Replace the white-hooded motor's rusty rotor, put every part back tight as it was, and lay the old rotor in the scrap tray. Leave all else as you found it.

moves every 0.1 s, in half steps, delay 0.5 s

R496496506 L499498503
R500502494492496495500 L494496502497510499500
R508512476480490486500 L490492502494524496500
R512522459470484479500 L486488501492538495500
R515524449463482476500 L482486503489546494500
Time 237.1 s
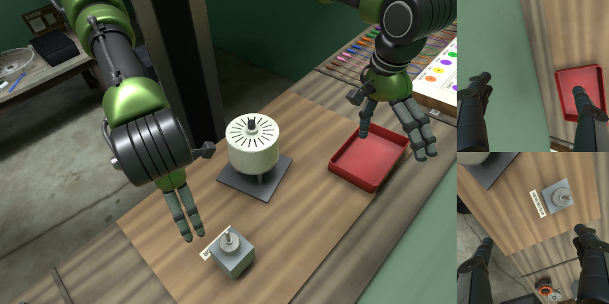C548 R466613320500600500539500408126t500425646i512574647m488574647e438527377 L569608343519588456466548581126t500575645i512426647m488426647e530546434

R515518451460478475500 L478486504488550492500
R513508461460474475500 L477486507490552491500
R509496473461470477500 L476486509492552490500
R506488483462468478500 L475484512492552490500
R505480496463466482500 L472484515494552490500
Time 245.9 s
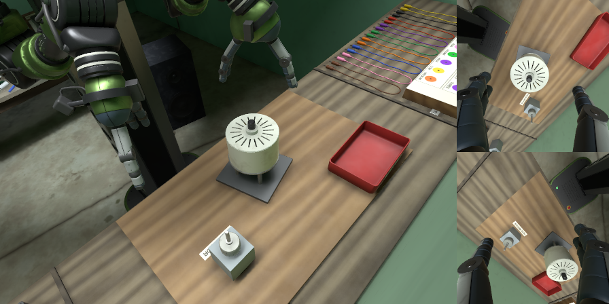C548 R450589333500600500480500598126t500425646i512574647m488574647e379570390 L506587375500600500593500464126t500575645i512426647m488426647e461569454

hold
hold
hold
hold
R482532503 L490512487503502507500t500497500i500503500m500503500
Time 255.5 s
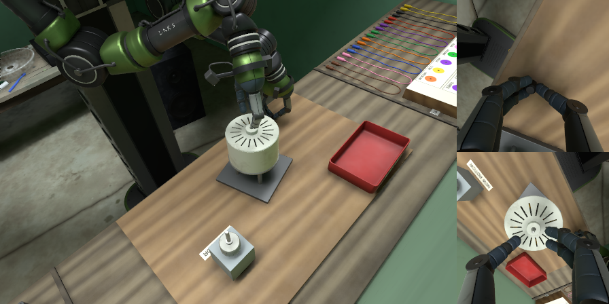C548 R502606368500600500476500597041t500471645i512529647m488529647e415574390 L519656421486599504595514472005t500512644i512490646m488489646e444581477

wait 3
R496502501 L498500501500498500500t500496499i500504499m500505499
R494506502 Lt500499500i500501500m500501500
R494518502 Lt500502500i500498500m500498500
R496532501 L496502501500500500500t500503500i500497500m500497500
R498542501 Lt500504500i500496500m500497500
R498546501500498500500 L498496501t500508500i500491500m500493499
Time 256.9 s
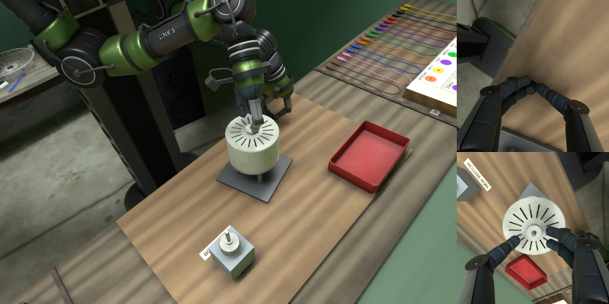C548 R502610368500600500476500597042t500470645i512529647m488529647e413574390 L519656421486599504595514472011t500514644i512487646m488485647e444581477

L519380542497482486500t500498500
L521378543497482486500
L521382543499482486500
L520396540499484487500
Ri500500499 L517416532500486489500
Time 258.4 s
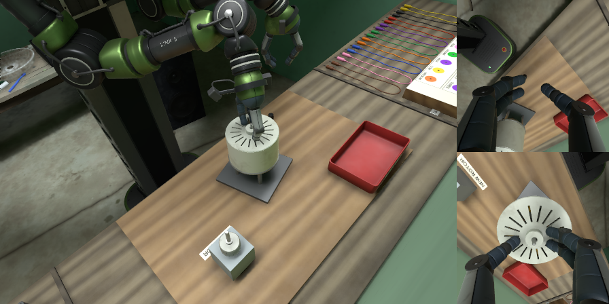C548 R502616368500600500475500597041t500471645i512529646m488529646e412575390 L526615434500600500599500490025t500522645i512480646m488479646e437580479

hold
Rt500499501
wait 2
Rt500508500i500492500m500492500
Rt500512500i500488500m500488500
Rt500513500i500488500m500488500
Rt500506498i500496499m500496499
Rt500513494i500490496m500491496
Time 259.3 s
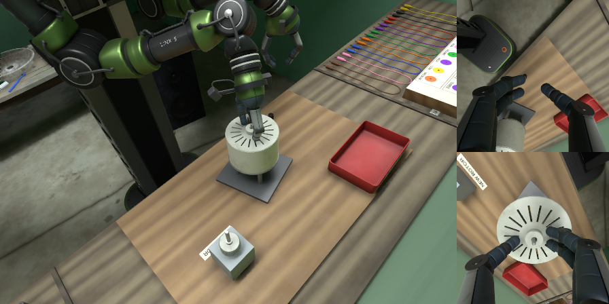C548 R502616368500600500475500597042t500470646i512529646m488529646e413575390 L526615434500600500599500490025t500522645i512480646m488479646e438580479

Rt500521489i500483493m500484493
R496496500t500523489i500482493m500483493
R496486500t500523490i500481494m500483494
R496470500t500522490i500481493
R498454501
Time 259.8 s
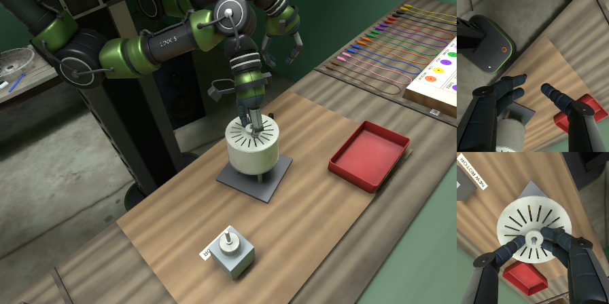C548 R502616368500600500475500597023t500480645i512520647m488520646e413575390 L526615434500600500599500490025t500522645i512480646m488479646e438580479

R498452501m500482493
hold
R496482501
hold
hold
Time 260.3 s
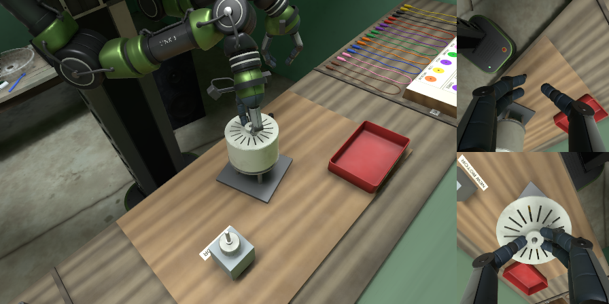C548 R502614368500600500475500597019t500483644i512519646m488519646e413575390 L526615433500600500599500490025t500522645i512480646m488479646e438580479

hold
hold
R497462499 Lt500498500i500501500m500501500
R497426499 L496500495t500495498i500504499m500504499
R497386499 L483500472499498498500t500498500i500501500m500501500
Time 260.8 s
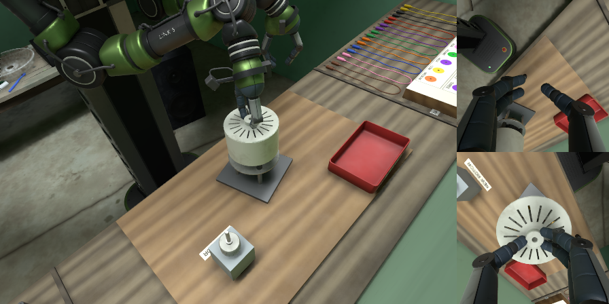C548 R502609368500600500475500597019t500483644i512519646m488519646e414574390 L526615434500600500599500490025t500522645i512480646m488479646e437580479

R495366498 L467500444499496498500t500495498i500504499m500504499
R488358492 L451498412500494500500t500502501i500499501m500500501
R476364482 L441498392498492501500t500502501
R447402456 L434498380498490501500
R418444433503500501500 L432500376498490501500i500499500
R394478415t500521491i500480492 L430500375500490500500
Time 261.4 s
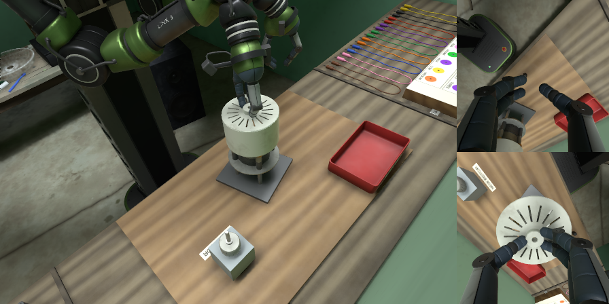C548 R502598368500600500475500597019t500483644i512519646m488519646e416573390 L525615431500600500600500490020t500519645i512482646m488481646e438580480

R385498408503498503500 L429498373500490500500
R388526411 L429498373500490500500
R397558418 L431498377498490501500
R407586427 L441498392498492501500
R416602434 L451498412498492501500
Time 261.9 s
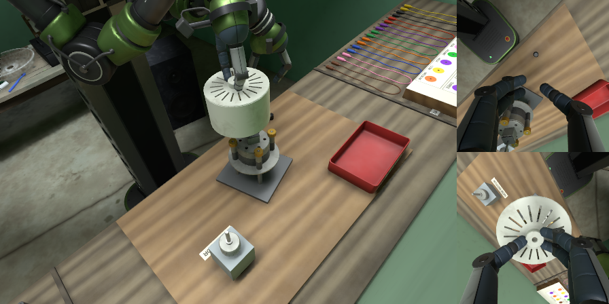C548 R494578361500600501475499597019t500483644i512519646m488519646e420571387 L515615410500600500600500496022t500520646i512481647m488481647e447581479

R426614441501498502500 L467498444
R435622448 L480500471
R448628460
R461630472
R474628482
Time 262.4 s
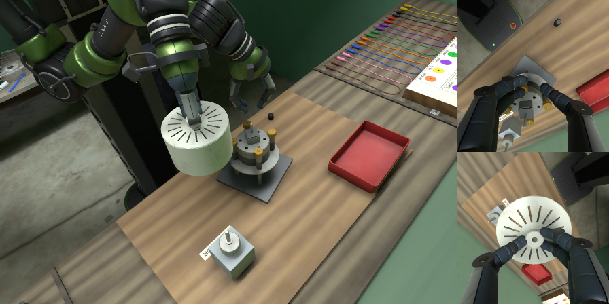C548 R474587344499600502474498597019t500483644i512519646m488519646e404578383 L502616386501600500600499503022t500520646i512481647m488481647e456582466

R483626489
R490620495
R493610498
R496586500
R496560501
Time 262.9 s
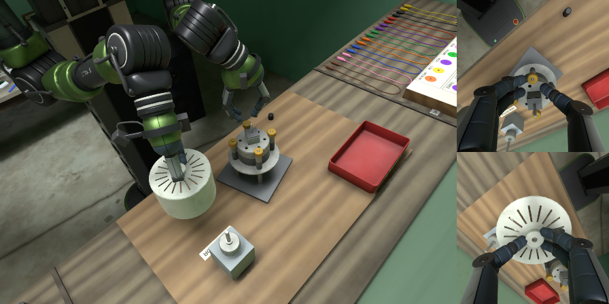C548 R463611335498600503473497596019t500483644i512519646m488519646e387581386 L499616381500600500600500504022t500520646i512481647m488481647e458582460

R497534503
hold
R499504503
Rt500520492m500481493
hold
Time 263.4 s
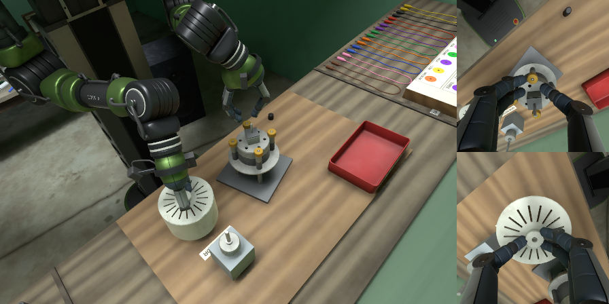C548 R461633333498600503473497596019t500483644i512519646m488519646e382582389 L499616381500600500600500504022t500520646i512481647m488481647e458582460

hold
hold
hold
L501498502
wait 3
Rt500515494i500484494m500486495 L500500500
Rt500505498i500495498m500495498 L501502497
Rt500499500i500501500m500501500 L502512495
Rt500498500i500502500m500502500 L500524496
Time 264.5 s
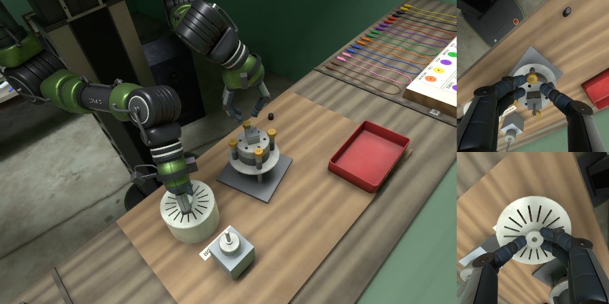C548 R461636333498600502473497596019t500482644i512519646m488518646e381582389 L499616381500600500600500504022t500520646i512481647m488481647e458582460

Rt500497500i500503500m500503500 L499536498
R497496499t500496500i500504500m500504500 L498540501
R491470493t500490501i500508500m500508500 L499538503
R478438483499500498500t500489502m500508501 L499530503500500500500
R459412467t500493501i500504500m500505500 L499518503
R441404452497498497500
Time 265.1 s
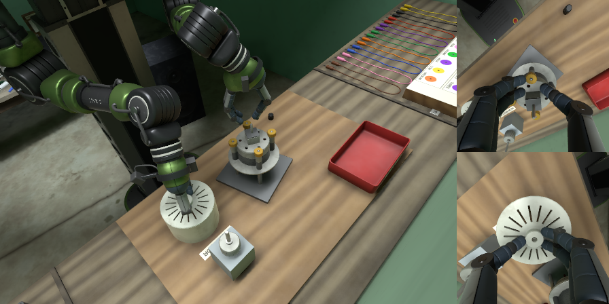C548 R461636333498600502473497596023t500480644i512521646m488520646e381582389 L500618380500600500600500504022t500520646i512481647m488481647e458582460

R437410447495498498500m500501500
R443426452
R462452468497498499500
R480474482 Lm500498501
hold
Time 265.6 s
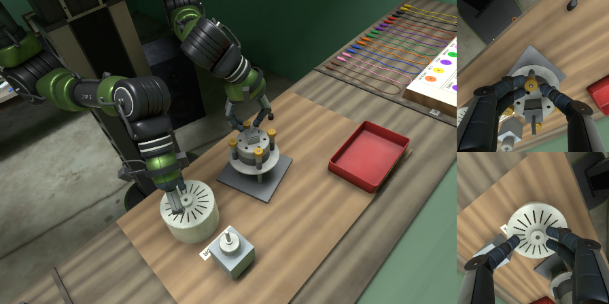C548 R458627330499600502473498596042t500470645i512529646m488528646e380582389 L500624380500600500600500504022t500520646i512481647m488481646e458582461

hold
hold
R498498501
Lm500498501
L500498504
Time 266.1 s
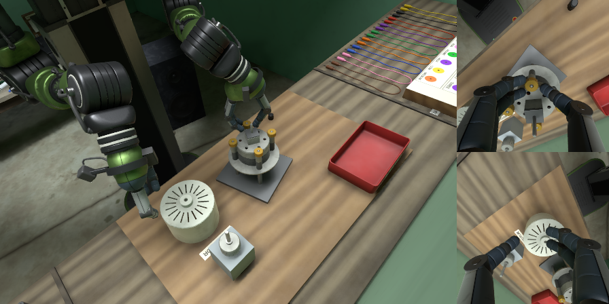C548 R449616322500600500472500596042t500470645i512529646m488529646e378582390 L500624380500600499600500504022t500520646i512481647m488482646e458582461

L497494510
L496492519
L495494526m500498501
L506496528m500501500
L521496522
L523498498
L515498473
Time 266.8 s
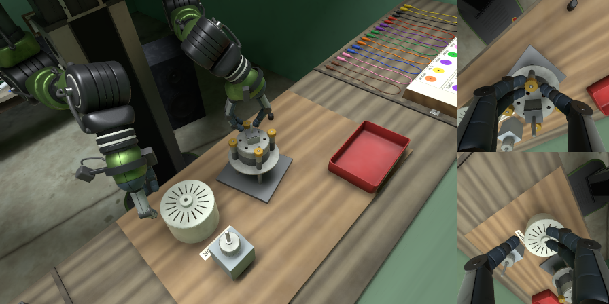C548 R449615322500600500472500596042t500470645i512529646m488529646e378582390 L500623380500600500600500504022t500520646i512481647m488480647e458582461

L510500453m500508498
L502498445m500510497
L476498460i500503499m500509497
L449498485i500509498m500503499
L451498517i500510498m500499501
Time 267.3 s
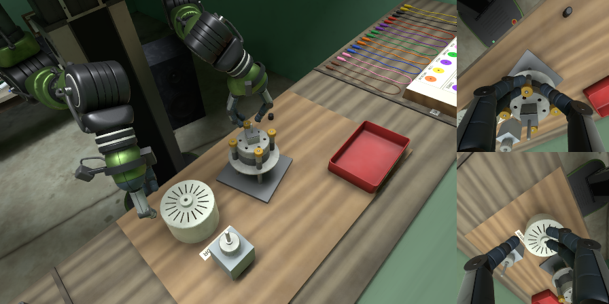C548 R449615322500600500472500596042t500470645i512529646m488529646e378582390 L501623383500600500600500504026t500520646i512481647m488474648e457582464

L469498542i500503499
L486498559m500498501
L498500565i500499500
L519504548t500493498
L545502517t500492498
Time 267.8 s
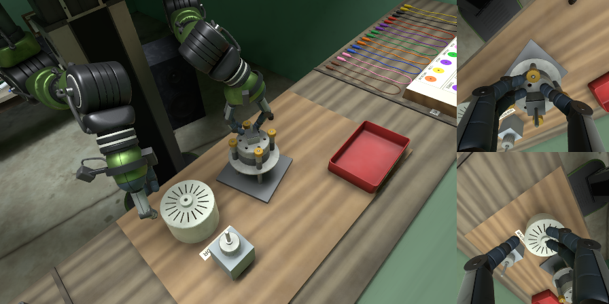C548 R449615322500600500472500596042t500470645i512529646m488529646e378582390 L498623376500600500600500504021t500520646i512480647m488483645e459582457

L546500480t500497499
L533500457
L516498442t500501500
L503498441m500508498
L474496461m500508498
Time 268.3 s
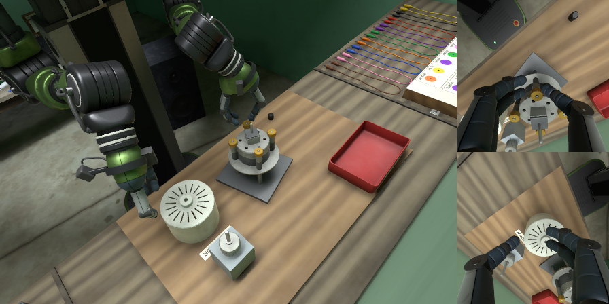C548 R449615322500600500472500596042t500470645i512529646m488529646e378582390 L497623385500600500600500504022t500521646i512482646m488481647e456582466

L450498487i500509498m500503499
L452498519i500509498m500501500
L472498543i500503500m500499501
L486498559i500500501m500499500
L496502566t500498500m500499500
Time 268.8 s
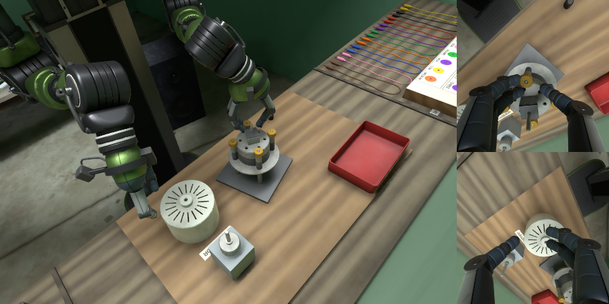C548 R449615322500600500472500596042t500470645i512529646m488529646e378582390 L502623377500600500600500504026t500520645i512473648m488480647e458582459

L519504548t500494499i500499500
L545502517t500492499
L546500480t500497500
L533500457
L516500442t500501500
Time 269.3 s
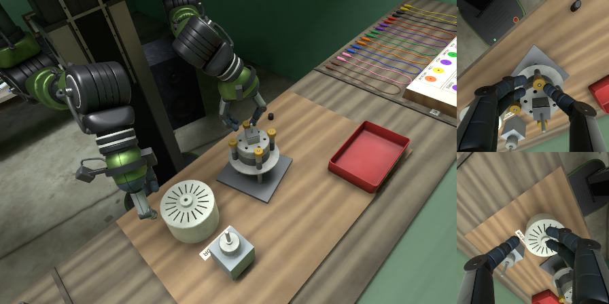C548 R449615322500600500472500596042t500470645i512529646m488529646e378582390 L496622381501600499600499504027t500526646i512482647m488481647e457582462

L503498441m500508498
L474496461m500508498
L450498487i500509498m500503499
L452498521i500509498m500500501
L472498543i500503499m500499500
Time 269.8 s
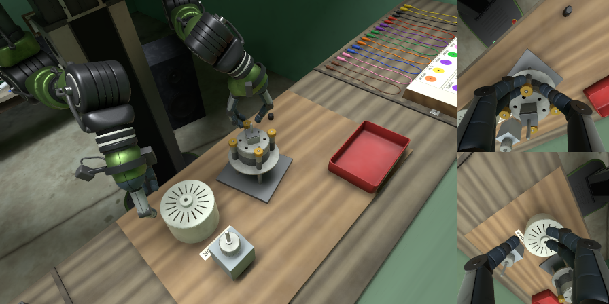C548 R449615322500600500472500596042t500470645i512529646m488529646e378582390 L502623382500600500600500504025t500519646i512481647m488474648e457582463

L486498559
L496502566i500499501
L519502548t500493499
L543500516t500492498
L546498480t500497500
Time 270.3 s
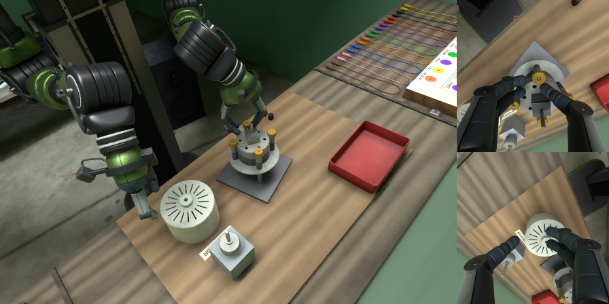C548 R449615322500600500472500596042t500470645i512529646m488529646e378582390 L497623377500600500600500504022t500520645i512482646m488481647e458582459

L533500457
L516500442t500501500m500503500
L503500441m500508499
L474498461i500503499m500508499
L450498487i500509497m500503499
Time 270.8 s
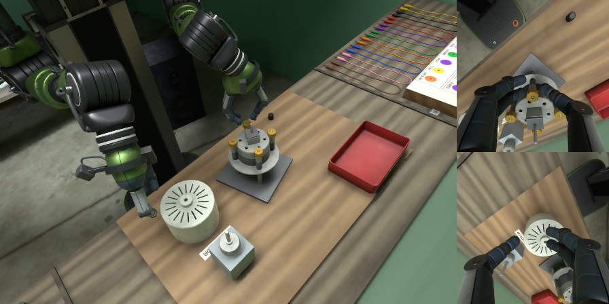C548 R449615323500600500472500596042t500470645i512529646m488529646e378582390 L499623385500600500600500504021t500519645i512481647m488481646e456582466

L452498521i500509497m500500499
L472498543i500503499m500499500
L486498559i500500501
L496500566i500499501
L519502548t500493498
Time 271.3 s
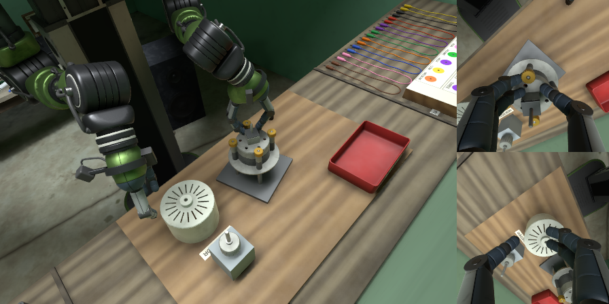C548 R449615322500600500472500596042t500470645i512529646m488529646e378582390 L500623376500600500600500504023t500520645i512477648m488482647e459582457

L543500516t500492498
L546500480t500497500
L533500457
L516498442t500501501
L505498442t500501500m500508498
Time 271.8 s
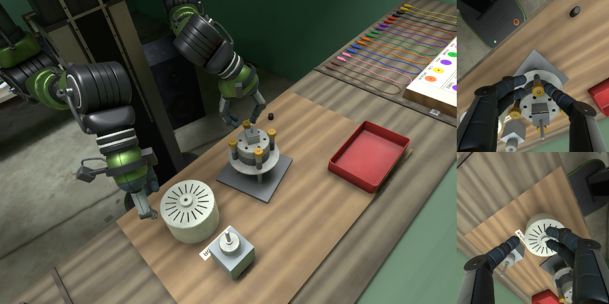C548 R449615322500600500472500596042t500470645i512529646m488529646e378582390 L496623384500600500600500504026t500524646i512481647m488481646e456582465

L476498460m500508498
L450498487i500509498m500502500
L452498519i500509497
L470498544i500503499
L486498559i500500499
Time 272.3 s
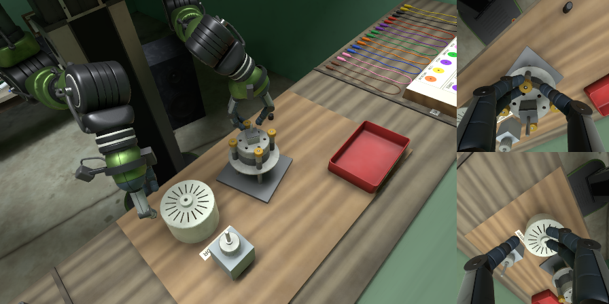C548 R449615322500600500472500596042t500470645i512529646m488529646e378582390 L502623380500600501600500504026t500520646i512475648m488478647e458582461

L496500566i500499501
L519502548t500493499
L543500516t500491499
L546500480t500497499
L533500457
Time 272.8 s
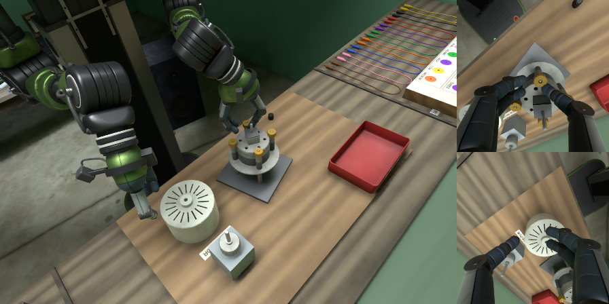C548 R449615322500600500472500596042t500470645i512529646m488529646e378582390 L496622379501600499600499504026t500525646i512482646m488481647e457582460

L516498442t500501500
L505498442m500508498
L476498460i500503499m500508498
L450498487i500509497m500502499
L452498519i500509497
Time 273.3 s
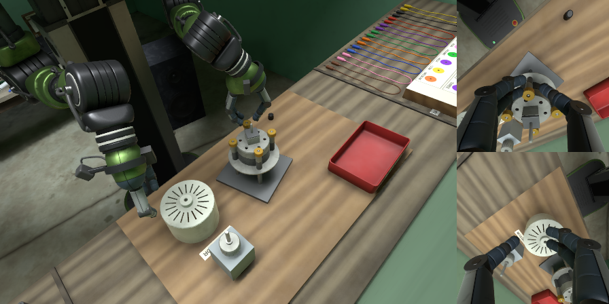C548 R449615322500600500472500596042t500470645i512529646m488529646e378582390 L501623384500600500600500504023t500519645i512481647m488476648e457582465

L470498544i500503499m500499500
L486498559i500500501
L495502564
L507502534t500493498i500499500
L522500491t500492498
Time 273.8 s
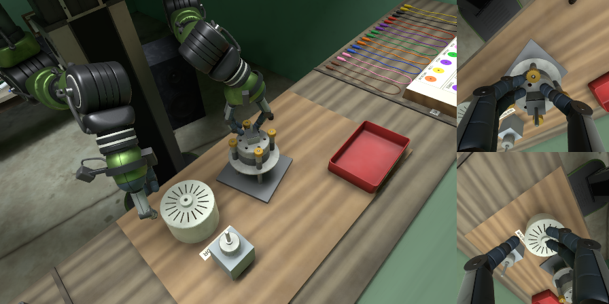C548 R449615322500600500472500596042t500470645i512529646m488529646e378582390 L498623376500600500600500504021t500520646i512480647m488482646e459582457

L526498473
Lt500499500
hold
Lt500501500
hold
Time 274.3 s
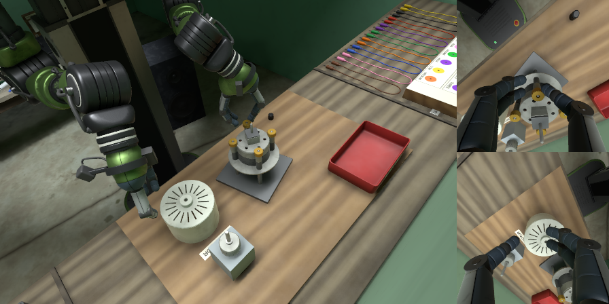C548 R449615322500600500472500596042t500470645i512529646m488529646e378582390 L497623384500600500600500504022t500521646i512481647m488482646e456582466

hold
hold
hold
L497500510
L496500519
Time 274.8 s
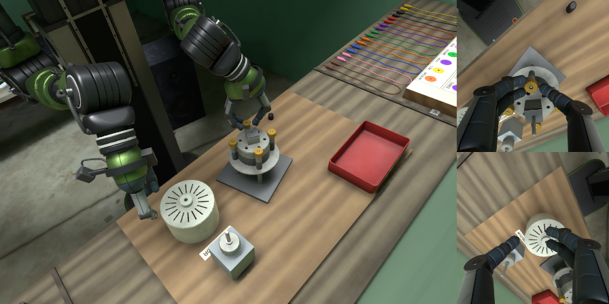C548 R449615322500600500472500596042t500470645i512529646m488529646e378582390 L500623381500600500600500504021t500519645i512481646m488482646e457582462

L509500524
L521498520
L523498498
L516500475
L510500453m500507498
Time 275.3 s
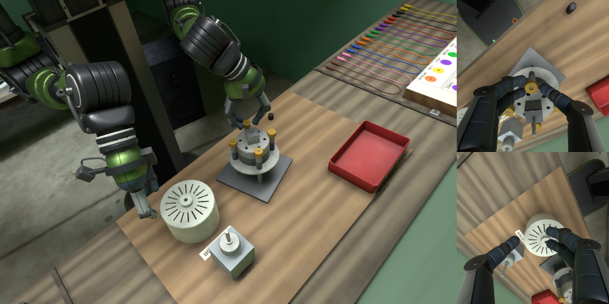C548 R449615322500600500472500596042t500470645i512529646m488529646e378582390 L499623381500600500600500504021t500520645i512481646m488482646e457582462

L502500445m500510498
L476498460i500503500m500509498
L451498485i500509499m500503500
L452498519i500509498m500499500
L469498542i500503499
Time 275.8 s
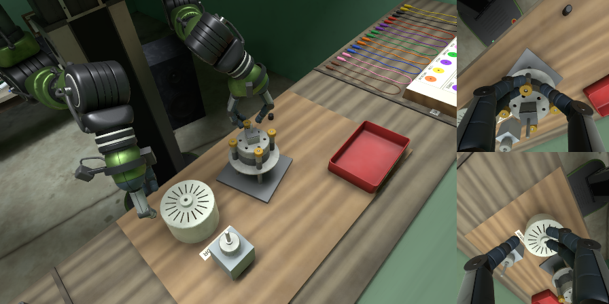C548 R449615322500600500472500596042t500470645i512529646m488529646e378582390 L502623382500600500600500504025t500520645i512481646m488474648e457582462

L486498559
L495500564i500499500
L520502546t500493499
L544500513t500493499
L546500480t500497499
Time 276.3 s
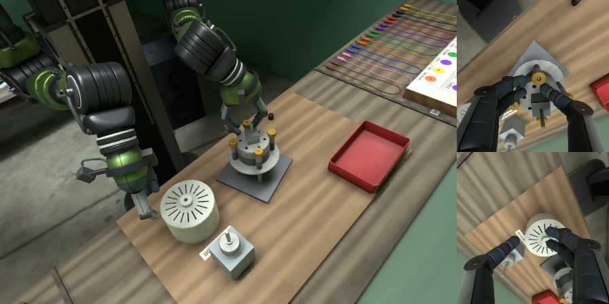C548 R449615322500600500472500596042t500470645i512529646m488529646e378582390 L497623377500600500600500504021t500520645i512482646m488482646e458582459

L533500457t500499500
L517498444t500501500
L504500443m500507499
L475498463m500507499
L449498490i500509498m500502500
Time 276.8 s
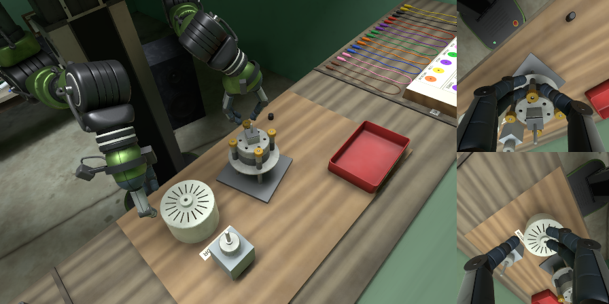C548 R449615322500600500472500596042t500470645i512529646m488529646e378582390 L499623385500600500600500504021t500519645i512481646m488481646e456582466

L452498521i500509498
L472498543i500503500
L486500559i500500501m500499500
L494500562
L507502529t500493499i500499500
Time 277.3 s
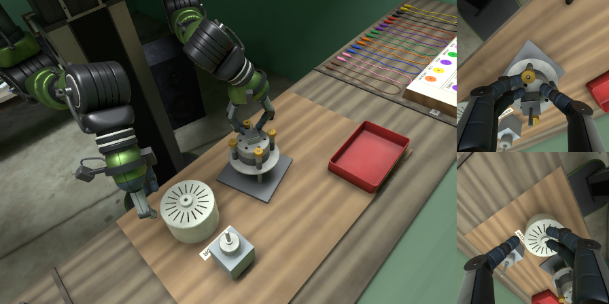C548 R449615322500600500472500596042t500470645i512529646m488529646e378582390 L500623376500600500600500504023t500520645i512478647m488482646e459582457

L524500489t500492499
L526500473t500497499
L518498476t500500499
Lt500501500
hold
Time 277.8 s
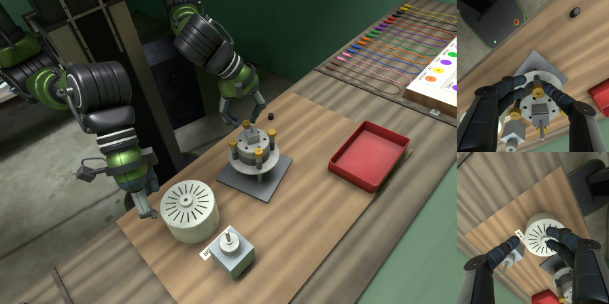C548 R449615322500600500472500596042t500470645i512529646m488529646e378582390 L496623384500600500600500504025t500523646i512481647m488481646e456582465

hold
hold
L499500503
hold
hold
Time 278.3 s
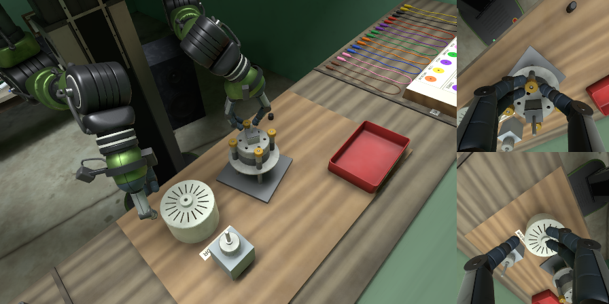C548 R449615322500600500472500596042t500470645i512529646m488529646e378582390 L500623380500600500600500504021t500520645i512481647m488481646e457582462

hold
L499500503
hold
hold
hold
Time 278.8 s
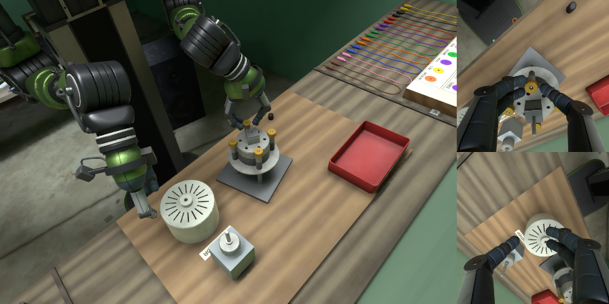C548 R449615322500600500472500596042t500470645i512529646m488529646e378582390 L500623381500600500600500504022t500520646i512481647m488481646e457582462

Lt500496500i500504500m500504500
Lt500495500i500505500m500505500
Lt500495500
Lt500495500i500505500m500505500
Lt500497500i500500499m500500499
Lt500497499i500503499m500503499
Lt500493497i500506498m500505498
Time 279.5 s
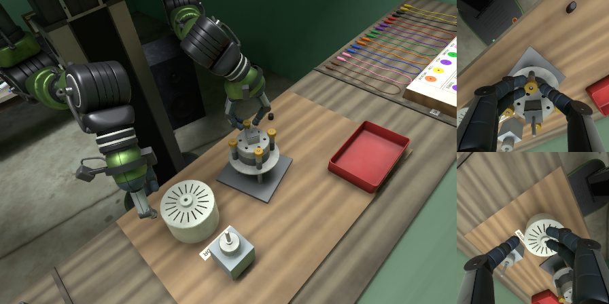C548 R449615322500600500472500596042t500470645i512529646m488529646e378582390 L500623381500600500600500504019t500519646i512483647m488482647e457582462

Lt500491495i500508497m500508497
Lt500491496i500508497
L499496503i500509497m500508497
L499494503
L499492503m500507498
L499492503
L499490503
L499486503
L498476501
L498466501
L498468501
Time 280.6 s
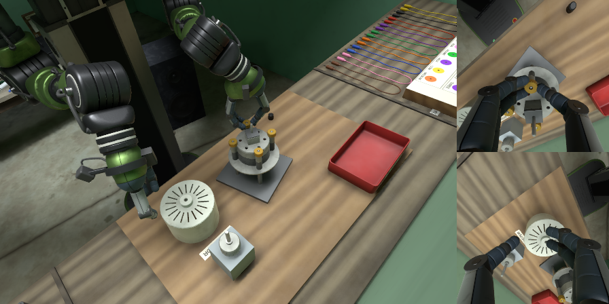C548 R449615322500600500472500596042t500470645i512529646m488529646e378582390 L500623381500600500600500504011t500514645i512486647m488486646e457582462

hold
hold
hold
hold
hold
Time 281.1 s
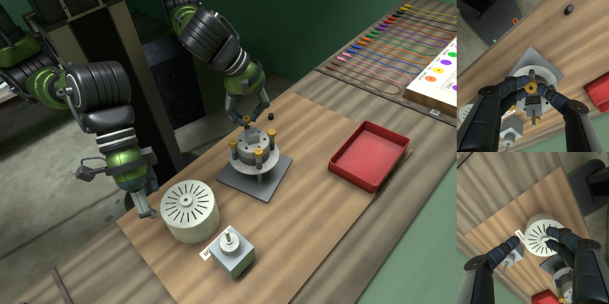C548 R449615322500600500472500596042t500470645i512529646m488529646e378582390 L500619381500600500600500504011t500514645i512486647m488486646e458582461

hold
hold
L499496503
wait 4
R521500526500498500500t500507500i500492500m500492500 L515506528
R545500549500496500500t500502500i500498500m500498500 L531516559
